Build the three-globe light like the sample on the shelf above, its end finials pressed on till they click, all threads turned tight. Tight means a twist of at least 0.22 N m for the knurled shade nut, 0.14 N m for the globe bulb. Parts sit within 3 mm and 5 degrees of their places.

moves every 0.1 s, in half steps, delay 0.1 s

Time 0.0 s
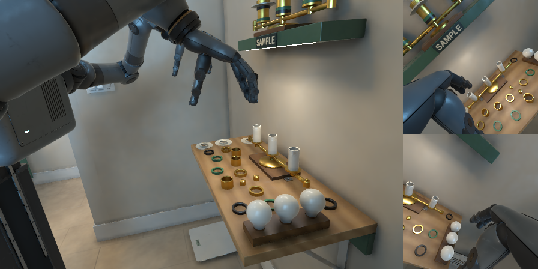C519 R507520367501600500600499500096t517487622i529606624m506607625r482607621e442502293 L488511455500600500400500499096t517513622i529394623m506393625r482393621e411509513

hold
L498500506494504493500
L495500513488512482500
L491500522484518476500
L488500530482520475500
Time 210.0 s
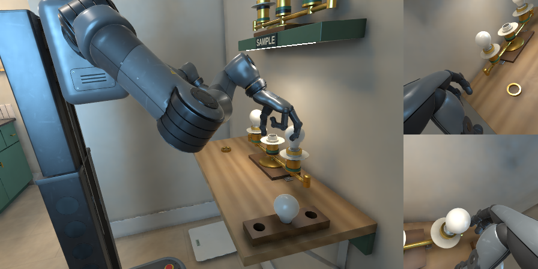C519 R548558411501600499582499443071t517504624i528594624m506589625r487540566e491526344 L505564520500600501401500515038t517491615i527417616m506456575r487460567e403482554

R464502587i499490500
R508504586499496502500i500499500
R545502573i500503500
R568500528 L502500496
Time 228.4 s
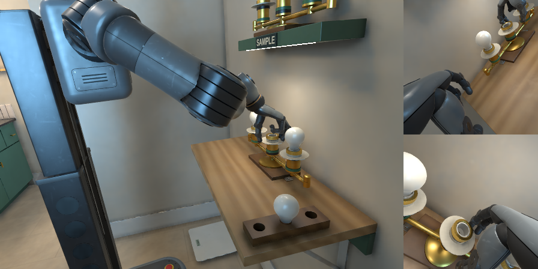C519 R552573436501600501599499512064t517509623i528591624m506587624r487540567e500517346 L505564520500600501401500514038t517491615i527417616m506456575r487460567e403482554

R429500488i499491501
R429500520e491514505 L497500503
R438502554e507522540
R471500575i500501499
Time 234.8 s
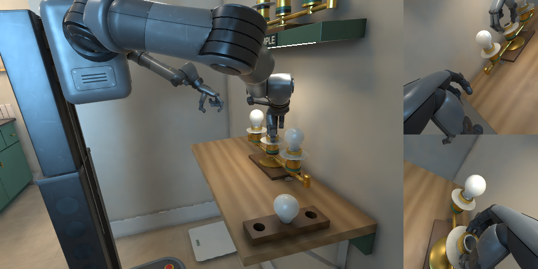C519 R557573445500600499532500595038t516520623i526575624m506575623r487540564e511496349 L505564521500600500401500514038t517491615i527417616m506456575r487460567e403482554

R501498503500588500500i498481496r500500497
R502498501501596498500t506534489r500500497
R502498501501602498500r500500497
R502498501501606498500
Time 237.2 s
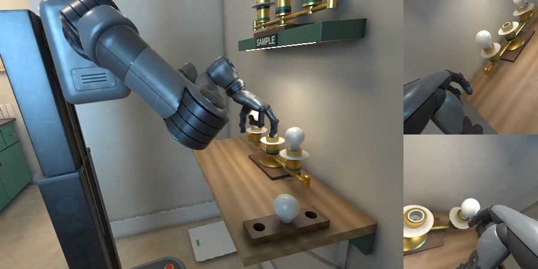C519 R537559418501600501584499445079t516499623i528594625m506596625r487540566e494526348 L504564521500600500401500514038t517491615i527417616m506456575r487460567e402482554

R495518398499508502500m500499500
R502522401499508502500
R508528404499506502500
R512532403497506501500e455456436
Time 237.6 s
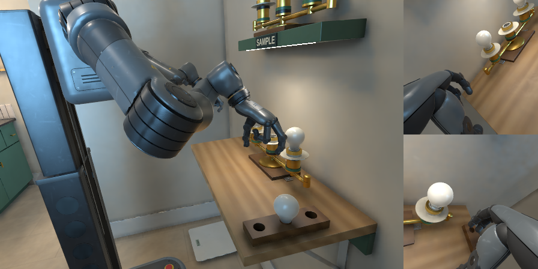C519 R537563396500600501580500440079t516498623i528594625m506595625r487540567e482520329 L504564521500600500401500514038t517491615i527417616m506456575r487460567e402482554

R514532404498508499500e459450442
R513532406500508500500e459450448
R513534412500508500500e462458460
R516534420500508500500e472466473
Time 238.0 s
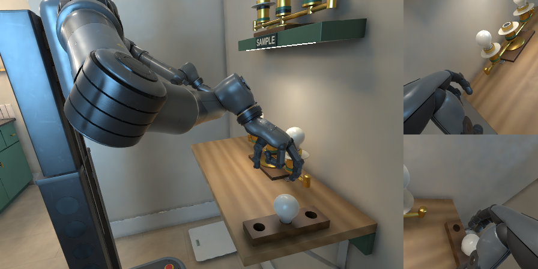C519 R540572373500600501577500436079t516499623i528594625m506595625r487540567e471508314 L505564521500600500401500514038t517491615i527417616m506456575r487460567e402482554

R514534434498506499500e481478483
R510534454498506499500e488494493
R506524474500506500500e494500498
L500500500
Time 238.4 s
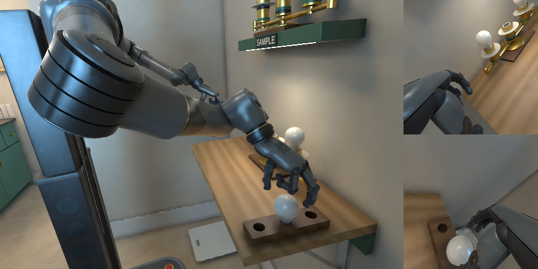C519 R542578362500600500574500432079t516499623i528594625m506595625r487540567e468505312 L505564521500600501401500514038t517491615i527417616m506456575r487460567e402482554

hold
hold
hold
hold
R501512503t500505500i500496500m500497500
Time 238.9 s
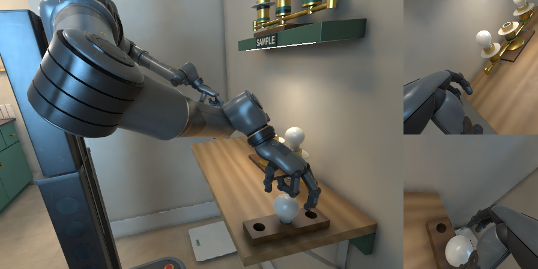C519 R542579362500600500573500432079t516499623i528594625m506595625r487540567e468505312 L505564521500600500401500514038t517491615i527417616m506456575r487460567e402482554

R501524507t500511500i499490500m500491500
R500526506t500514500i499487500m500488500
R499526502t500513500i499487500m500488500
R499524502t500511500i499489500m500488500
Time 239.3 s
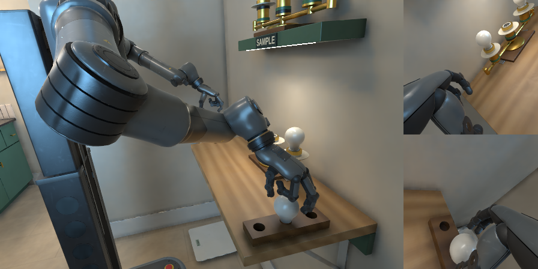C519 R542583363500600500573500432062t516508623i527585625m506587625r487540567e468508313 L505564521500600500401500514038t517491615i527417616m506456575r487460567e402482554

R500522500t501503500i500499500m500499500
R498514499t501507500i500498500m500499500r500500498
R496512498500500500500t502514499i500497500m500498499r500500497
Rt501514499i500495500m500495499
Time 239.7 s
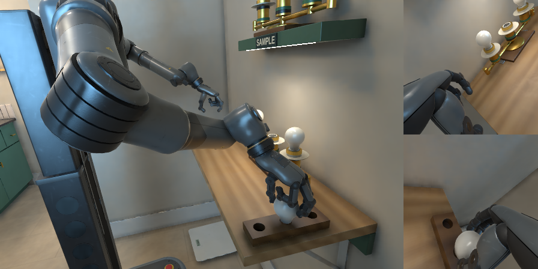C519 R542587363500600500573500432052t517513623i527580625m506582625r487540566e467511314 L504564521500600500401500514038t517491615i527417616m506456575r487460567e402482554

Rt501514498i499493499m500493498r500500497
Rr500500497
hold
Rm500493499r500500497
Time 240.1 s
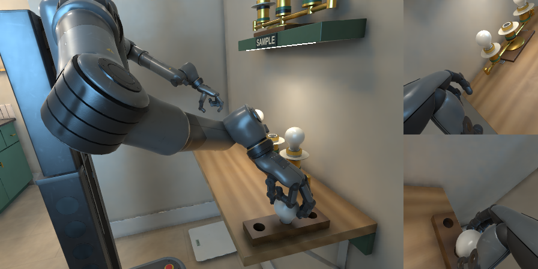C519 R542587363501600500573500432050t517514623i526579624m506581624r487540562e467511314 L504564521500600500401500514038t517491615i527417616m506456575r487460567e402482554

hold
R501498498
R501494498t500514499r500501497
R501484498
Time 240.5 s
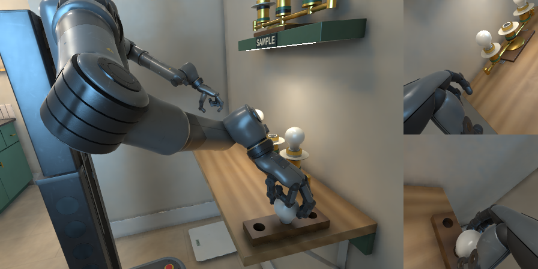C519 R542586363500600500573500432050t517514623i526579624m506581624r487541559e467511314 L505564521500600500401500514038t517491615i527417616m506456575r487460567e402482554

R501472498
R500462500
R501454503500498500500r500502499
R501442513500486500500e508456486
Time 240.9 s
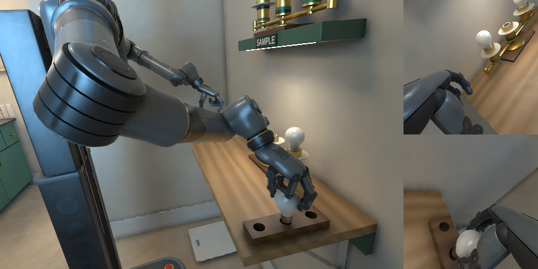C519 R542579363501600500574500432050t516514624i526579624m506581624r487542557e467506312 L505564521500600500401500514038t517491615i527417616m506456575r487460567e402482554

R502432527500472500500
R511434552500466500500
R520442571500466500500
R522450583500466500500
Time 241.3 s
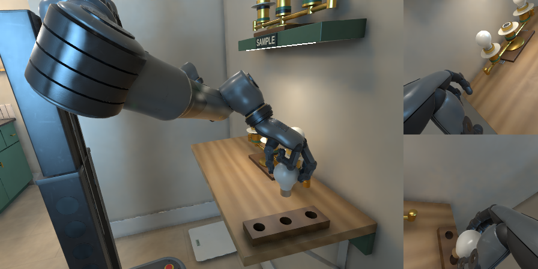C519 R544566371501600500586500449050t516514624i526579624m506581624r486543556e470499311 L504564521500600501401500514038t517491615i527417616m506456575r487460567e403482554

R517456589500466500500
R510460591500466500500
R501462591500466500500e543518533
R494462593502466501500e544516536
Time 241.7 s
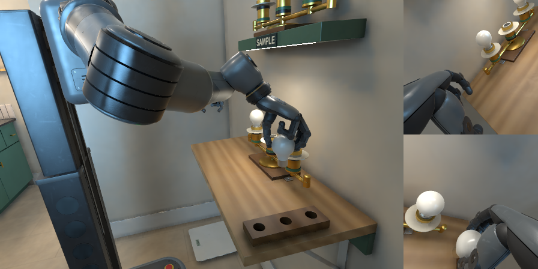C519 R547555393500600499597499476050t516514624i526579624m506581624r486543556e481505318 L505564521500600501401500514038t517491615i527417616m506456575r487460567e402482554

R491464594502466501500e541518537
R491470594500466500500e542520544
R495474595501466498500e545518549
R503482597502466501500
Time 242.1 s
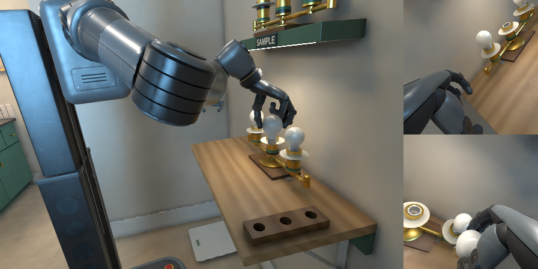C519 R546549414501600499600499502050t516514624i526579624m506581624r486543556e491509328 L505564521500600501401500514038t517491615i527417616m506456575r487460567e402482554

R511488598502466501500
R521498595502466501500
R527506591500466500500
R532516578501468498500
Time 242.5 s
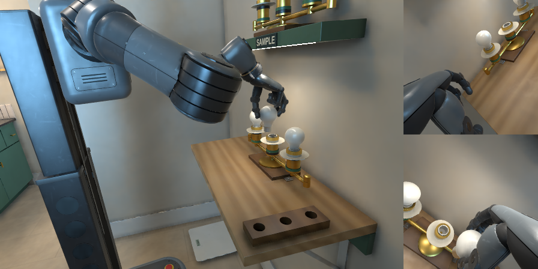C519 R549548433500600499597500525050t516514624i526579624m506581624r486543556e498512339 L505564521500600501401500514038t517491615i527417616m506456575r487460567e402482554

R535526562503468499500
R533528540503466499500
R529524519503468499500
R517516505502482501500
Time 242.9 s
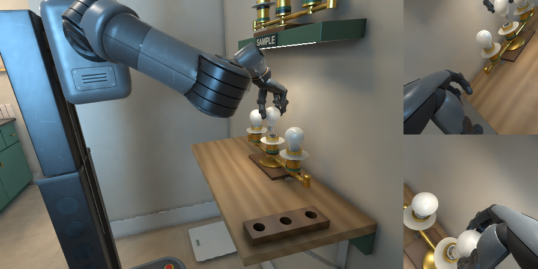C519 R557553446501600500586500551050t516514624i526579624m506581624r486543556e504513348 L505564521500600500401500514038t517491615i527417616m506456575r487460567e402482554

hold
hold
hold
R496502500499500497500
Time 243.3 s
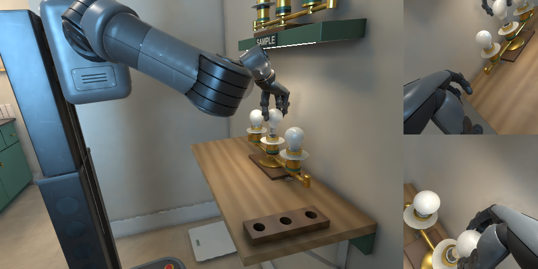C519 R558554446500600500585500553050t516514624i526579624m506581624r486543556e504513348 L505564521500600500401500514038t517491615i527417616m506456575r487460567e402482554

R493506501496500498500
R493506501496500498500t502514498
R497504501496500498500
R497510501e504496502
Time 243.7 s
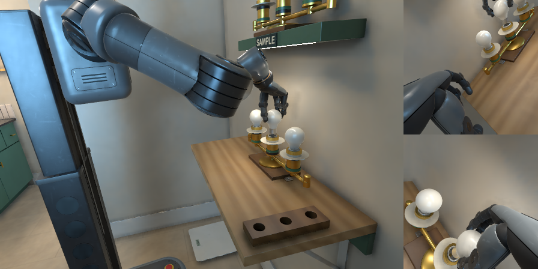C519 R557555446502600497585500553050t516514623i526579624m506581624r486543556e504513349 L505564521500600501401500514038t517491615i527417616m506456575r487460567e402482554

R498514499
R500514500
R500516500
R500514500
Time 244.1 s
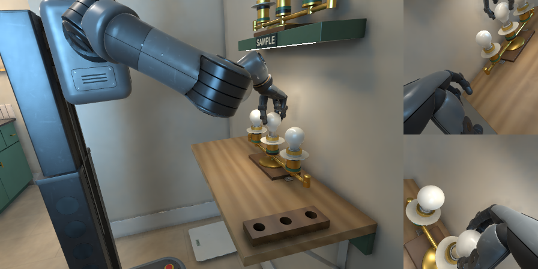C519 R557558446502600497585500553050t517514623i526579624m506581624r486543556e504513349 L505564521500600500401500514038t517491615i527417616m506456575r487460567e402482554

R500510500500502500500
R500506500500516500500
R501504498502530501500
R503504499502538501500
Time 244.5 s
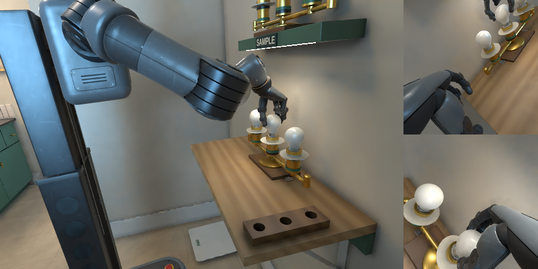C519 R557559446502600498589500546050t516514623i526579624m506581624r486543556e504515350 L504564521500600501401500514038t517491615i527417616m506456575r487460567e402482554

R503504499500540500500
R501504498500538500500
R501504498500538500500
R503504499502538501500
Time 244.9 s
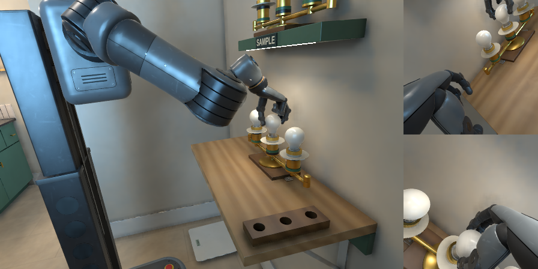C519 R557559446501600499599499515050t517514623i526579624m506581624r486543556e503520357 L504564521500600500401500514038t517491615i527417616m506456575r487460567e402482554

R503504499502538501500
R501504498500540500500e501508533
R501504498500540500500
R501504498500538500500
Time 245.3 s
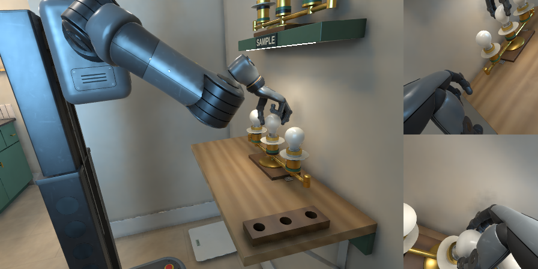C519 R558560446500600500599500486050t517514623i526579624m506581624r486543556e503522364 L505564521500600501401500514038t517491615i527417616m506456575r487460567e402482554

R501502498500536500500
R501502498500522500500
R501502498500508500500
hold
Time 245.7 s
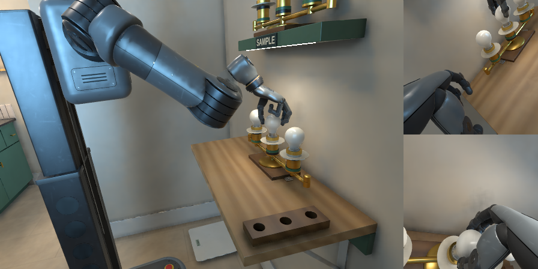C519 R558560446501600500595500470050t517514623i526579624m506581624r486543556e503524369 L505564521500600500401500514038t517491615i527417616m506456575r487460567e402482554

hold
R482494501t500507500i500497500m500497500
R464486498t499500500i500499500m500499500
R458486476t499497500i500498500m500498500
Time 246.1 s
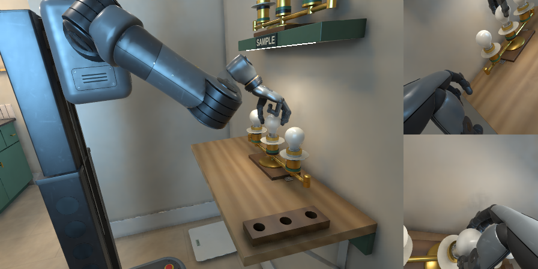C519 R557559446501600500595499469051t518517623i527584625m506586625r486543556e503524369 L505564521500600500401500514038t517491615i527417616m506456575r487460567e402482554

R451488456t500494500i499494500m500496499
R436488467t500495500i499492500m500499499e484508461
R425492493t500496500i499490500m500503500e486510481 L492496499
R423500524t500491500i500495500m500508500r500498504 L497500503
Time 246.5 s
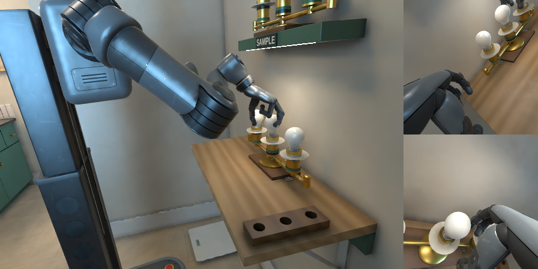C519 R544558438501600500595499468058t517511623i527588624m506584624r486543556e499527360 L504563520500600501401500514038t517491615i527417616m506456575r487460567e403482554

R432502548t500493500m500505500r500499505 L501504507
R463502569i500504500r500499505
R496500583r500499506
R534500568e521482569 L502498496
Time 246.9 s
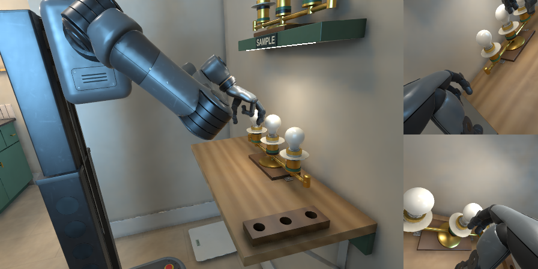C519 R535558451501600500595499469067t517505623i527588624m506589624r487542561e498530368 L504564522500600500401500514038t517491615i527417616m506456575r487460567e402482554

R564500544r500499504e525472543
R576500516 L501500498
R571500491
R558502459r500500501
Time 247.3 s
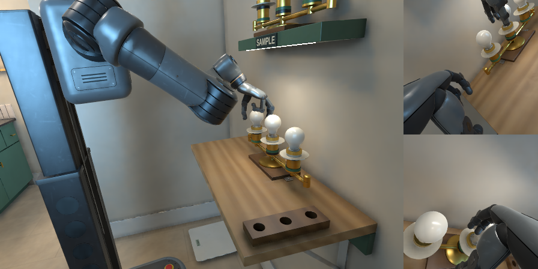C519 R548558459500600500595500470066t517504623i527589624m506586624r487541566e503525379 L504564521500600500401500514038t517491615i527417616m506456575r487460567e402482554

R538504434m500505501 L502498496
R514504415m500505501
R484502413e488506430 L498494488
R462502430m500495500 L497496492
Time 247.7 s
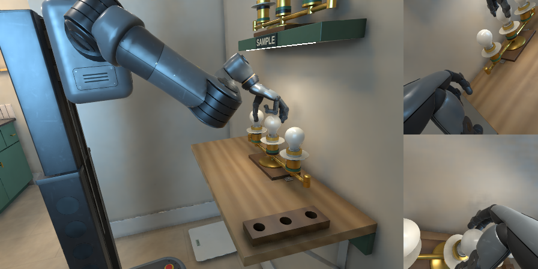C519 R555558447501600500595499470072t517504623i528591624m506595625r487541567e503524371 L505564521500600500401500514038t517491615i527417616m506456575r487460567e402482554

R448504454m500497500
R437504491i499494501m500498500 L497502507
R432502522i499493501 L497502507
R434502550i499491501 L498500506
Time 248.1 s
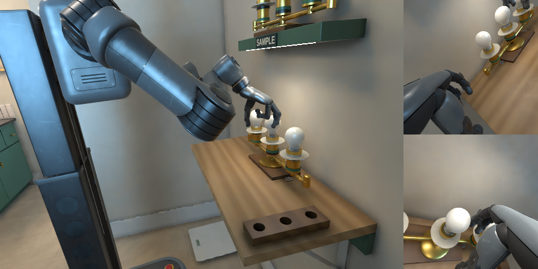C519 R542558439501600499594499467071t516504623i528593624m506590625r487541567e497528361 L505564520500600501401500514038t517491615i527417616m506456575r487460567e403482554

R443500574i499492501e502510557
R485502583i500499500e514496571 L500502506498498499500
R526502582i500502500e519486575
R558500548i500503500e519480549 L502500496500500500500
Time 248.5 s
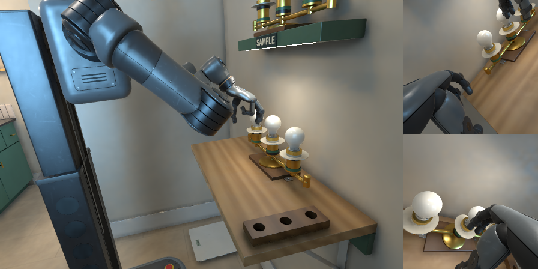C519 R536559456501600500595499469067t517504623i527586625m506590625r487541567e499529373 L504564522500600500401500513038t517491615i527417616m506456575r487460567e402482554

R576500506e519478512 L502500494
R574500479e515482489
R563500463e511486474 L502500496
R541502439m500507500e504494454
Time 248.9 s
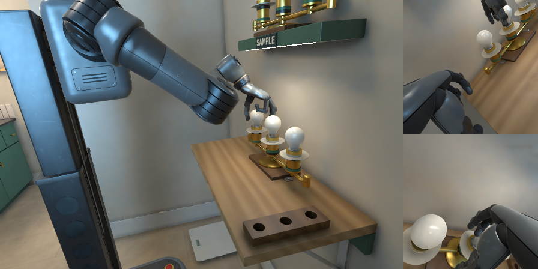C519 R551559459500600501596500471065t517504623i527589625m506583624r487541567e503525379 L504564522500600500401500513038t517491615i527417616m506456575r487460567e402482554

R515502417m500508500 L500498494
R488504408 L500494489502502501500
R468502422m500494500
R450502453m500496500 L496498500
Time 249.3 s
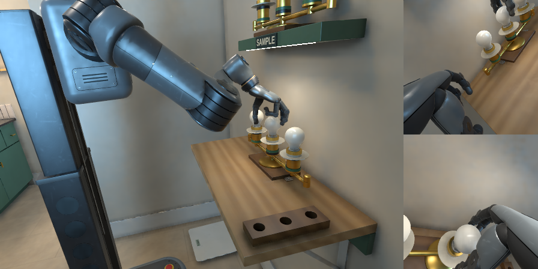C519 R552559441501600501595499470072t517504623i528594624m506592624r487541567e501525363 L505564520500600501401500514038t517491615i527417616m506456575r487460567e403482554

R434502486i499494500m500497500
R427502515i499493500e487516501 L496502509498498499500
R430502538e494514526
R450502568i499493501e502512557 L498500504
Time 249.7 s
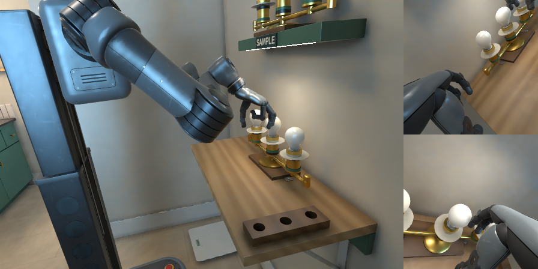C519 R539559441501600500595499468069t517504623i527589624m506590624r487541567e497528361 L505564521500600500401500514038t517491615i527417616m506456575r487460567e403482554

R481502583499498502500i500500501e509504577
R522500576i500502500e516490572 L502502501
R556500554e521478554
R572500519e520478526 L502498494
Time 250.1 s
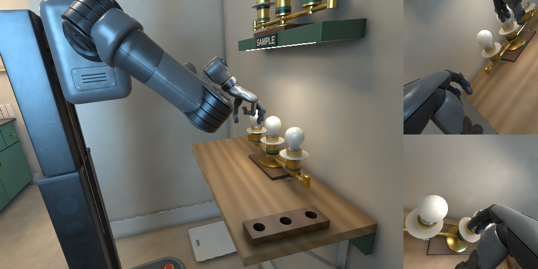C519 R539560458500600500595500470068t517504623i527588625m506589625r487541567e500528376 L504564522500600500401500513038t517491615i527417616m506456575r487460567e402482554

R573500491i500501500e517480501 L502498494
R562500465
R546500441501502498500m500505500
R520502422 L500498496
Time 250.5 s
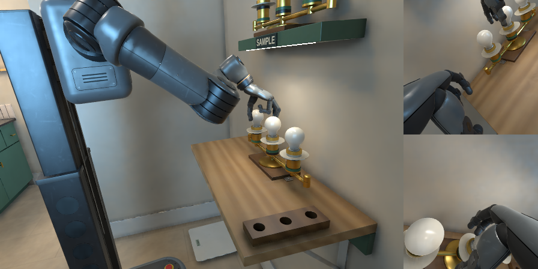C519 R553559458500600501596500472067t517504623i527589625m506587625r487541567e503524378 L505564522500600500401500513038t517491615i527417616m506456575r487460567e402482554

R491502412m500499500 L500496489502502501500
R468502422
R452504443m500495500e480510444 L496498498
R440504482i499493501m500498500e484510472 L494500508
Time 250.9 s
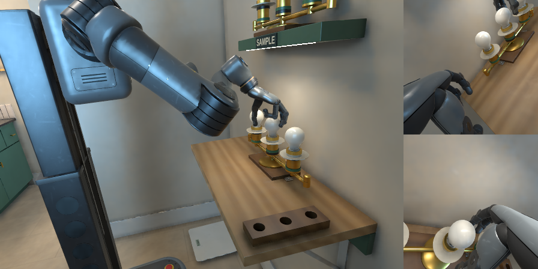C519 R550560439501600501595499469072t517504623i528594624m506590625r487541567e499526361 L505564520500600501401500515038t517491615i527417616m506456575r487460567e403482554

R441502506i499493501
R477502493i499491501 L498500506500498500500
R523502475501496503500i499488501
R561502489
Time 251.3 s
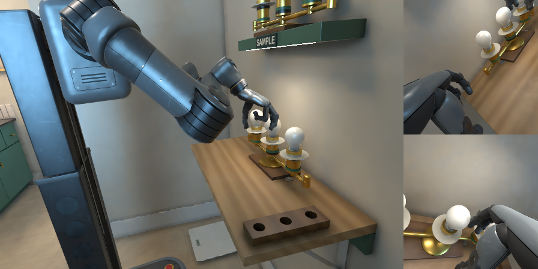C519 R546560437501600500595499469067t517504623i527587625m506589624r487541567e497527358 L504564521500600500401500513038t517491615i527417616m506456575r487460567e403482554

R576502516i500501500
R557506541i500504500e526484548 L503502499
R529510551e519490549 L503502499
R508506534
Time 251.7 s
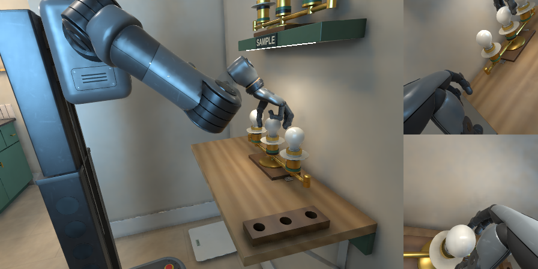C519 R557561443500600500595500470068t517504623i527588625m506589624r487541567e501524364 L505564521500600501401499513038t517491615i527417616m506456575r487460567e402482554

hold
hold
R499500497
R500502500500494500500t500497500i500503500m500503500
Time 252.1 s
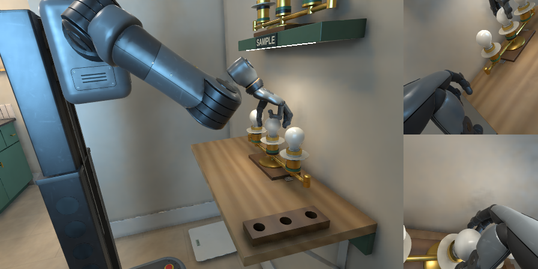C519 R558562445500600500595500470068t517504623i527589625m506589624r487541567e502524368 L504564521500600501401500513038t517491615i527417616m506456575r487460567e403482554

R502502501500456500500
R500500500500414500500
R497500497502396501500e503458410
R498500495502392501500
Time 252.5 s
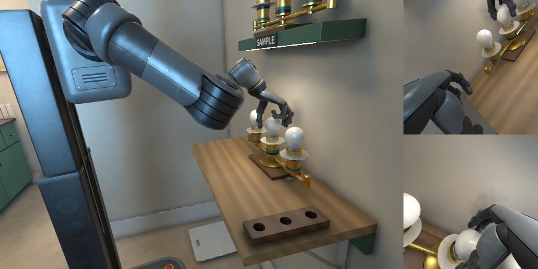C519 R558562446500600500599500512074t516502623i528592625m506592624r487541567e502522359 L505564521500600500401500513038t517491615i527417616m506456575r487460567e403482554

R499500497502392501500
R499498502503402499500
R501496503503440499500
R502496501502480501500
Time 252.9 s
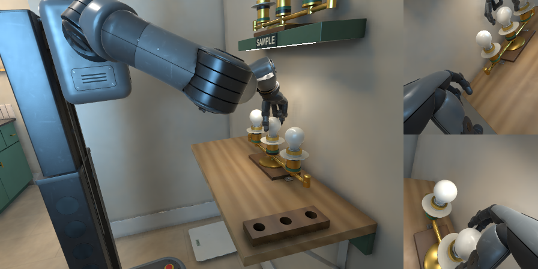C519 R558562445501600500563500578074t516502623i528592625m506592624r487541567e504509345 L505564521500600500401500513038t517491615i527417616m506456575r487460567e403482554

R500498500
hold
hold
hold
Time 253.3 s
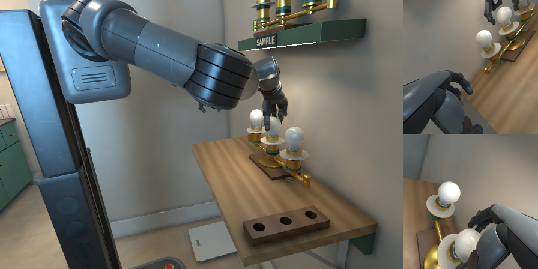C519 R558562445500600500562500579074t516502623i528592625m506592624r487541567e504509345 L505564521500600501401500513038t517491615i527417616m506456575r487460567e403482554

Rt500506500i500496499m500494500
R500498500t500512500i499491499m500489500
Rt500513500i499489500m500488500
R500500500t500512500i499487500m500488500
Rt500501500i500498500m500500499
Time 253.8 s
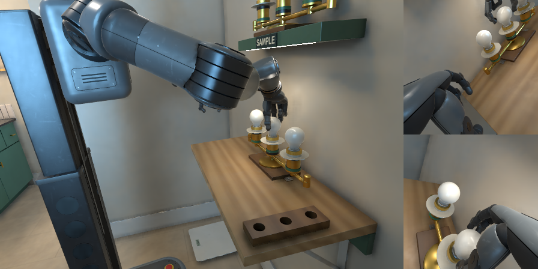C519 R558562445500600500562500579054t516512624i527582625m506581625r487541567e504509345 L505564521500600500401500513038t517491615i527417616m506456575r487460567e403482554

R500502500500506500500t501507500i500499500m500499499r500500498
R498502499500538500500t501514499i500496500m500496499r500500497
R500500500500572500500t502516498i500494499m500494499e491538522
R499498502500588500500t502518498i499490499m500491499r500500497
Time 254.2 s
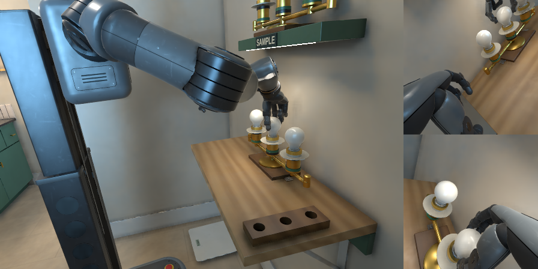C519 R558562445500600500576500565051t515514624i527581625m506581624r487541564e503513347 L505564521500600500401500513038t517491615i527417616m506456575r487460567e403482554

R501498503498592499500i499490499m500490499r500500497
R502498501498594499500t505516498
R500496500499588497500t507517497r500500497e502530572
R498496504499554497500t510518498m500493498
